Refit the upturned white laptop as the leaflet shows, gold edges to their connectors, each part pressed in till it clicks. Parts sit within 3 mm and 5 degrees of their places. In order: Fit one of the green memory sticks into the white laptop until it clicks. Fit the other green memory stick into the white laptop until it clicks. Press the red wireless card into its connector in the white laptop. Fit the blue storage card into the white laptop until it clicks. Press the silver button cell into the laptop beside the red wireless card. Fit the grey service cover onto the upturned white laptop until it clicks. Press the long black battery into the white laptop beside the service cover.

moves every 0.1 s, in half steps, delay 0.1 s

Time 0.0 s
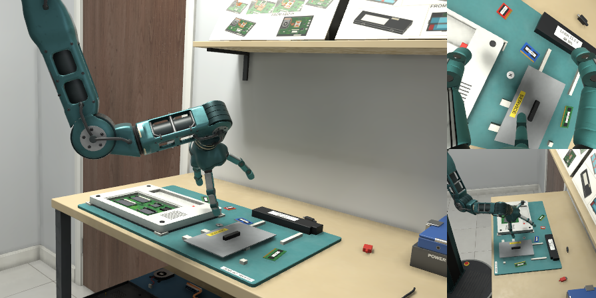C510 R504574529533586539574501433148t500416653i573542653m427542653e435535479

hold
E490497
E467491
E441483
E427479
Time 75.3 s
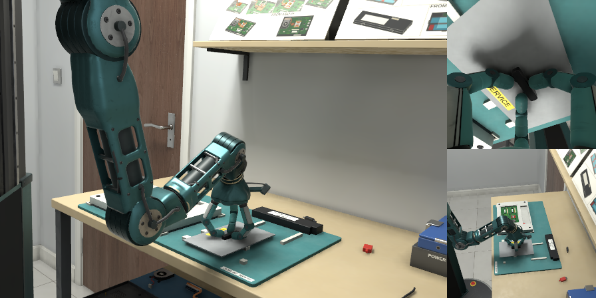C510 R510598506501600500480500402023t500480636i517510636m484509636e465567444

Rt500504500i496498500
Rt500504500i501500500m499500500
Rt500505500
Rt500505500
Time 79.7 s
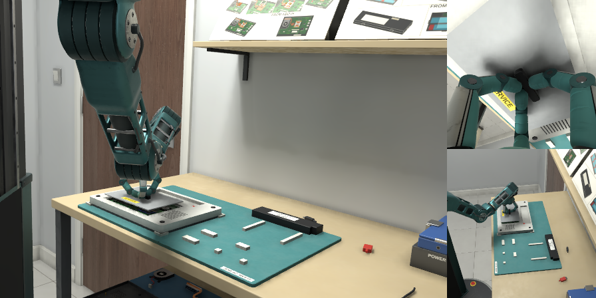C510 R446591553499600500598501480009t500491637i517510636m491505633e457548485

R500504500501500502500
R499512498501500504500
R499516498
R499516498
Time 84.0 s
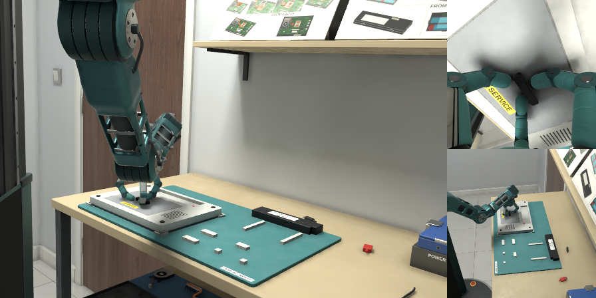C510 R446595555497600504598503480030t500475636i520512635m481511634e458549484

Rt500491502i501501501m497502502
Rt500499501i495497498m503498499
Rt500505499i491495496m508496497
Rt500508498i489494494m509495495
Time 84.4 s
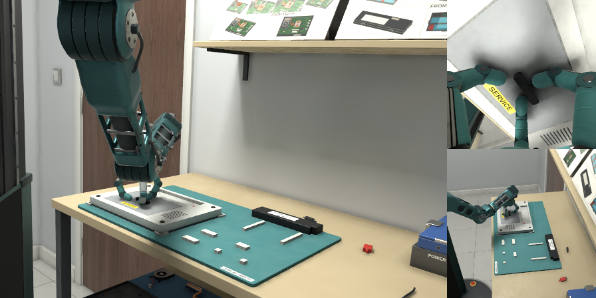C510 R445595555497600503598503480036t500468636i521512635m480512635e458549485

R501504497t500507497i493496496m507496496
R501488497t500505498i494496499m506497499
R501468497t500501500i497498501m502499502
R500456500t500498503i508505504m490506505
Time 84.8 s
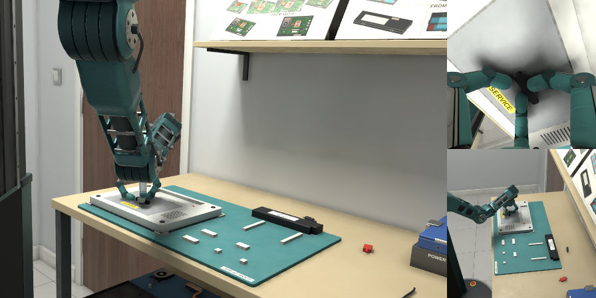C510 R446595555497600503598503480022t500476633i515509633m486508632e458549484

R500458500i510506503m488507504
R500474500i508505502m491505503
hold
hold
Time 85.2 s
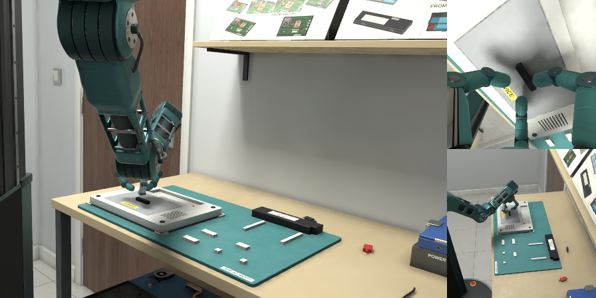C510 R446587554497600503598503480036t500474636i523513637m477513637e458548486

Ri499500500
hold
Rt500493506i505503506m495503506
Rt500476515i521512515m479512515
Rt500461516i534520516m466520516
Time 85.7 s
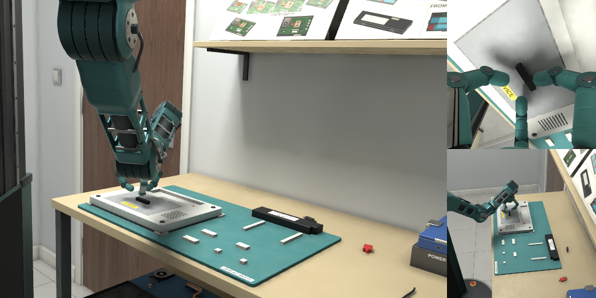C510 R446587555497600503598503480043t500470640i525515640m474515641e458548486

Rt500454509i540523509m461523509
Ri528516502
Rt500483499m485509499
Rt500492499i509505499m491505499
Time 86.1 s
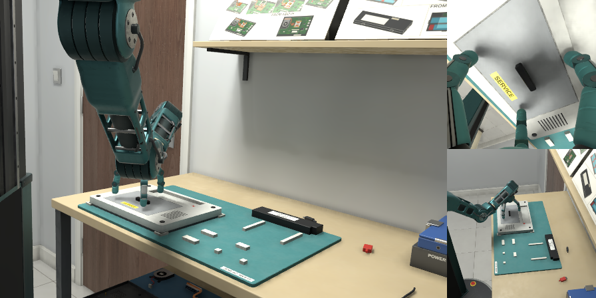C510 R446587555497600503598503480138t500422653i567538653m434538654e458548486

hold
Rm497502499
Rt500502500i499499500m501499500
R501494497506500500500t500514500i493496500m506496500
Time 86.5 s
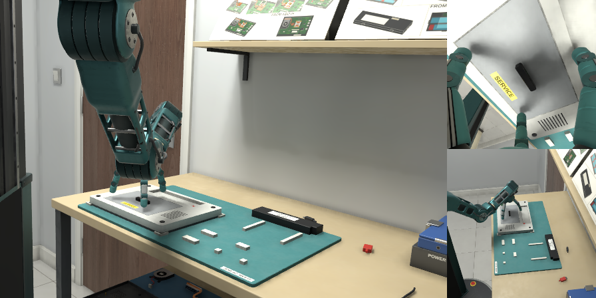C510 R446587555497600503598503480148t500416653i573542653m427542653e458548486

R505486496515502500500t500512500i490494500m510494500
R526476494532510500500t500509499i491495499m509495499
R555468491548520500500t500505499i491495499m509495499
R593462484556530499500t500505500i491495500m509495500
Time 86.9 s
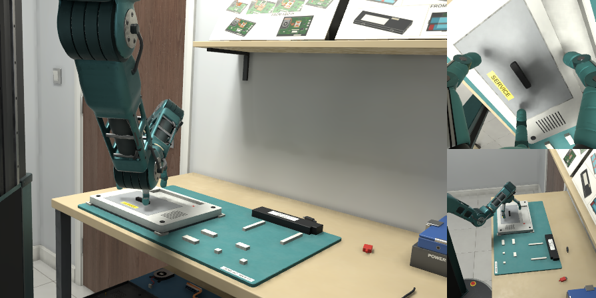C510 R448584555498599515597506477128t500429653i563537653m437536653e458552481

R624460482555538497500t500505500i490494500m510494500
R642460484548542496500t500506500i489494500m510494500
R647462486537544496500t500507500i490494500m510494500
R648462488523542497500t500507500i496498500m504498500
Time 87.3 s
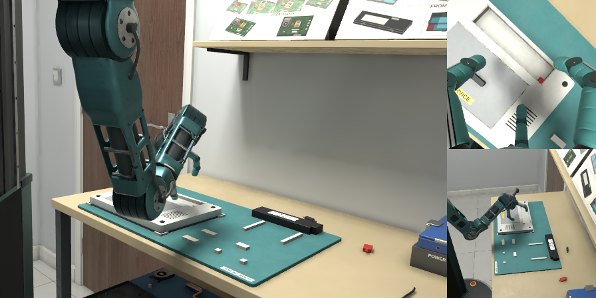C510 R475575552510584553587518455103t500437653i550529652m450529653e463562462

R646464489512542502500t500508500i496498500m504498500
R646464489503540503500t500508500m503498500
R648464488498540505500t500498500i496498500m504498500
R649466490489540511500t500497500i499499500m501500500
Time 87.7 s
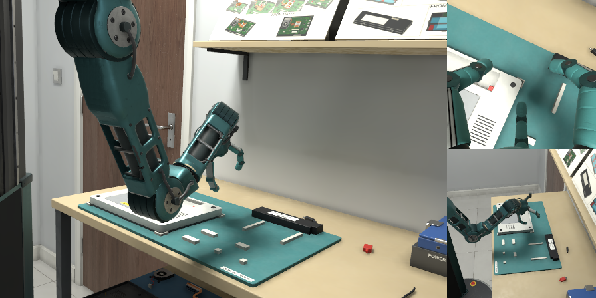C510 R507567549524581554571523433089t500446653i546526652m455526653e472561460

R652470491481538516500t500502500m501500500
R644474494470534523500i496497500m505497500
R631480495464530528500t500501500i501500500m500500499
R604484495463526530500t500501500i499500500m500500499
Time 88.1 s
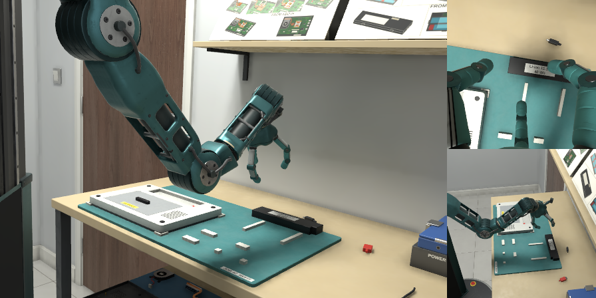C510 R537561547524591533548519414085t500446653i543525652m458524653e490549470

R571490495466518529500t500502500i502501500m498501500
R549496498469512525500t500503500
R530498501474508521500
R515500500481506516500
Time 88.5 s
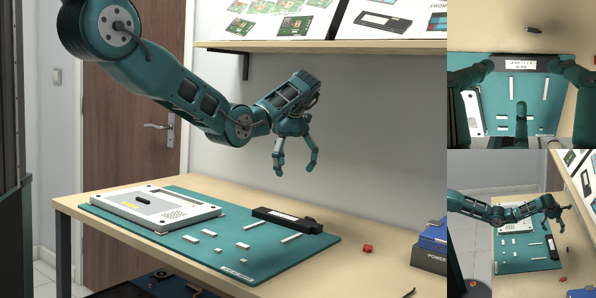C510 R552560546507599508534505406086t500448653i544525652m456525652e506525481

R504502500488502509500
R500502500495500504500
R498500501
hold
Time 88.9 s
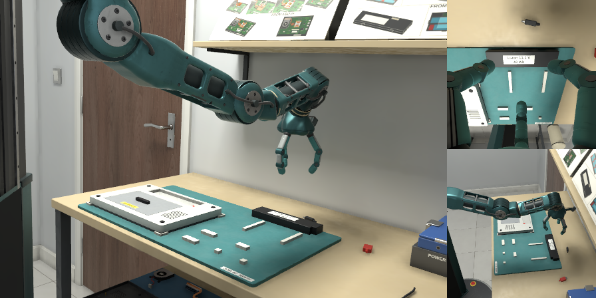C510 R553560546500600500532500405086t500448653i544526652m456525652e510513484

hold
R500504500
R500516500e500516500
R500534500e500534500
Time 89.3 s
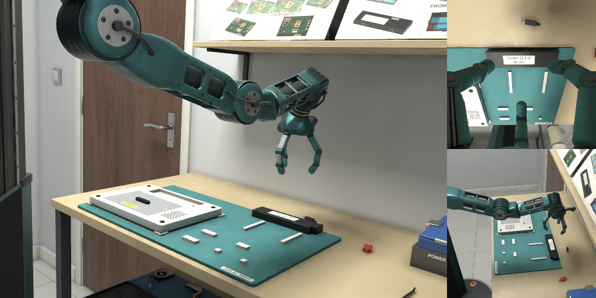C510 R552560546501600500532500405086t500448653i544526652m456525652e510514484

R499548498e500546500
R500552500e498546501
R500550500e500544500
R500544500e500542500
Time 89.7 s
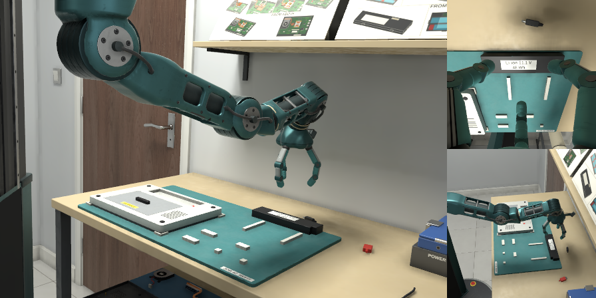C510 R552569546501600500532500405086t500448653i544526652m456525652e510522484

R500540500e500542500
R500542500e500542500
R500540500e500542500
R500538500e500542500
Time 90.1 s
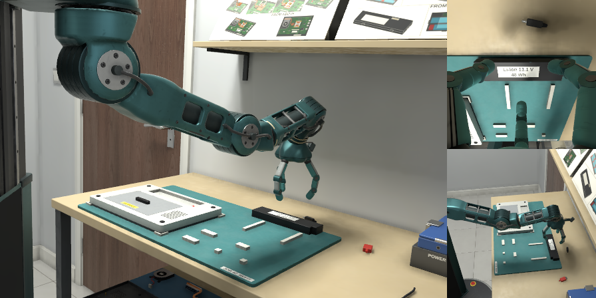C510 R552579546501600500532500405086t500448653i544526652m456525652e510531484

R500532500e501540502
R499518498e501528502
hold
R500498500
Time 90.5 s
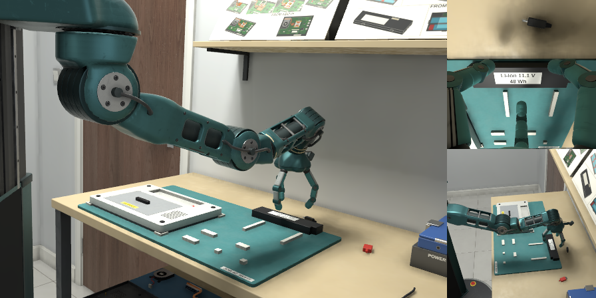C510 R552585546501600500532500405086t500448653i544526652m456525652e510539484

hold
hold
R500504500
R500516496
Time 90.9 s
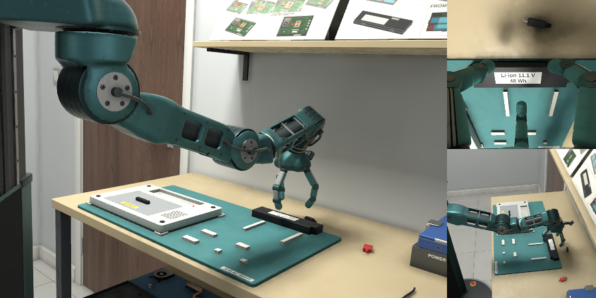C510 R552585546501600500532500405086t500448653i544526652m456525652e510538484

R501530493499500503500
R501540493
R501540497t500503500i498499500m502499500
R500534500t500508500i493496500m507496500
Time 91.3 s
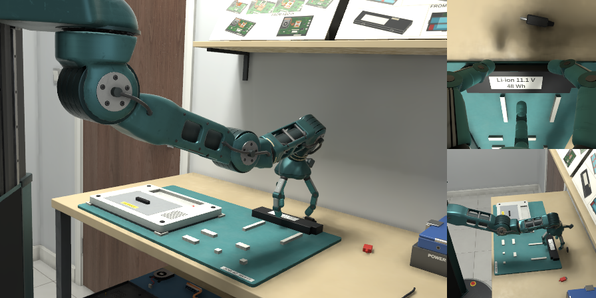C510 R553591545499600500532500405086t500449653i544526652m456525652e510540484

R498522501t500512500i490494500m510494500
R498512501t500511500i490494500m510494500
R500504500t500504499i495497499m505497499
Rt500506498i490494497m511494497
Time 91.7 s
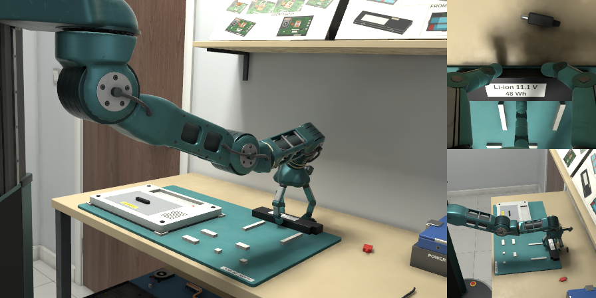C510 R552595545499600500532500405065t500460653i535520653m464521653e510541483

Rt500512496i484491494m518489494
Rt500514496i483490494m519489494
Rt500516496i481489494m523487493
hold
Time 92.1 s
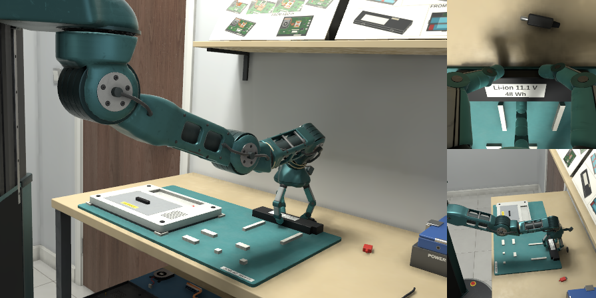C510 R553595545499600500532500405060t500463651i532518651m465520652e510541483

Ri482490494
Rt500513496
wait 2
R499478498506496493500
R496458500514490488500
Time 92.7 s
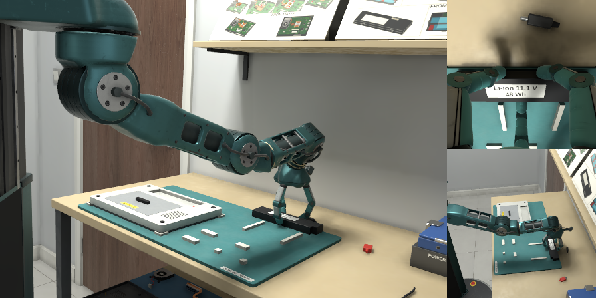C510 R553595545499600500532500405057t500466651i529517651m464521652e510540483

R486444501522482478500
R474438504527476472500
R454438510530470468500
R419440524533458463500
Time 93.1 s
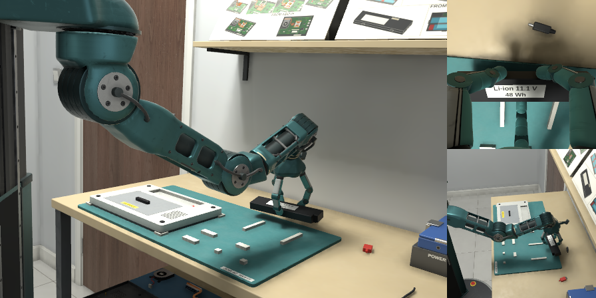C510 R550585546513598515544508410056t500467651i529517651m463521653e505553479

R384450538532450461500
R362468547526448468500
R355486552515452479500t500510497
R356496554507460491500
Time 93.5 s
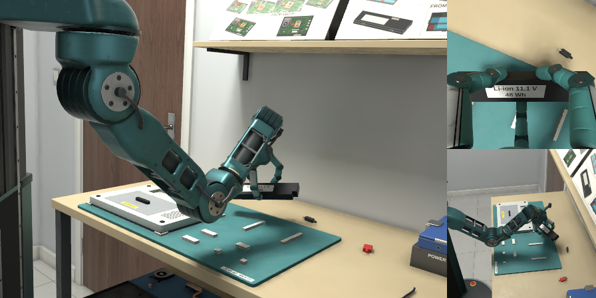C510 R529576553527587542572510432055t500467651i528516651m463521653e492567477

R356498554501468502500
R356498554494480511500
R358502555483496522500i485492494
R366512554468522534500i485492494
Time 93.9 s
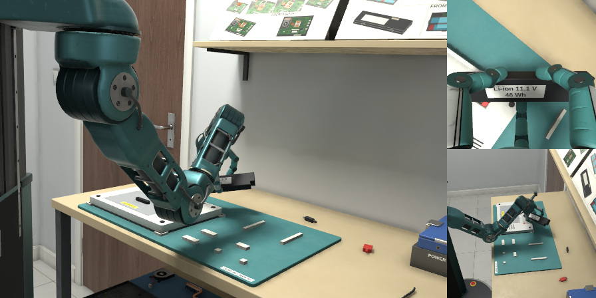C510 R498575565517586549586510451055t500468651i528516651m463521653e480570483

R383522547458548541500i485493494
R417532535451572539500i485493494
R452538521450580531500i485493494
R480534510460568518500i485493494
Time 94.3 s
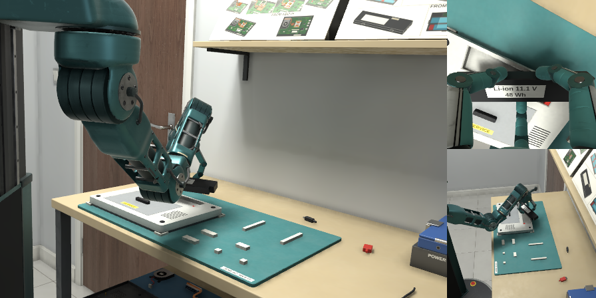C510 R474581574503598519564513424055t500468651i528516651m463521653e469561495

R497526503475546508500i485493494
R503514501488522503500i485493494
Ri485493494
Ri484493494
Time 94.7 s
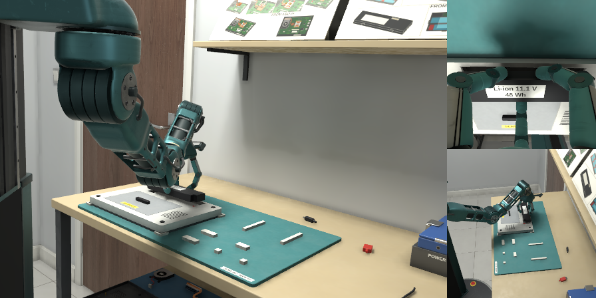C510 R471587575497600497532498405055t500468651i528516651m463521653e466555500

Ri484494494m525486491
Ri484494494
Ri484494494
R501500497i484494494
R504506499498500501500i484494494
R504508499497502503500i484494494
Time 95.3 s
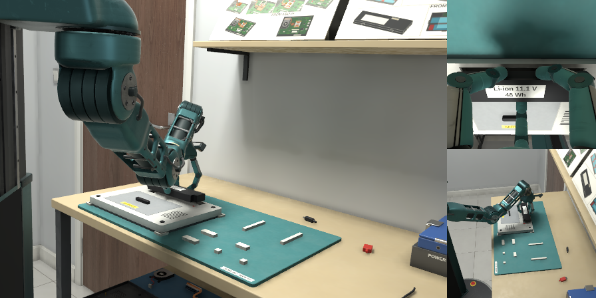C510 R471587575498600498532499405055t500468651i528516651m463521653e466555500

R502508499i484494494
R500506500i484494494
R499506498i484495494
R499506498i484495494
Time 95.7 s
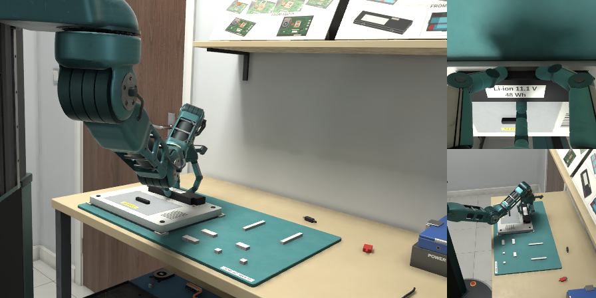C510 R472589575496600496532498405055t500468651i528516651m463521653e467555500

R500508500i484495494m525486491
Ri484495495m525486491
R499504498i484495495m525486491
Ri484495495m525486491
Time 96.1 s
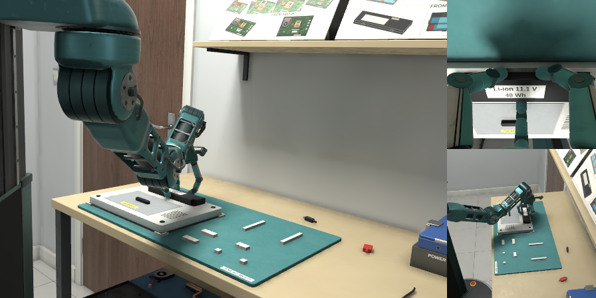C510 R472590575496600496532498405055t500468651i528516650m463521653e467555499

Ri484495495
R500504500t500508498i486495496m523488493
Rt500504499i493498498m511494498
Rt500499500i500500501m500500501
